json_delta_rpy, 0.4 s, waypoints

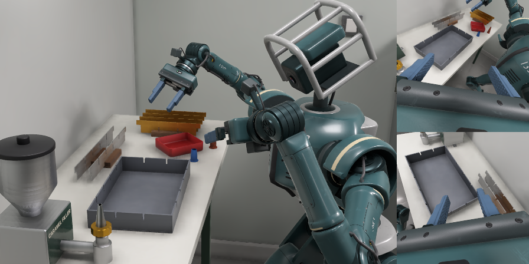R 337 -368 221, 72 35 -60, 60 -75 29, 55. L 349 146 294, 1 -90 -44, -100 1 -5, 110. Base. Camera 865 1154 713, -37 -86 -34, -92 39 1

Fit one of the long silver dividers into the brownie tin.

{"right": {"position": {"x": 89.8, "y": -91.3, "z": -73.9}, "rotation": {"roll": 0.4, "pitch": 16.0, "yaw": 11.2}, "grip": 0.20}, "base": {"forward": -0.2, "left": 0.0, "turn_left": 0.0}}
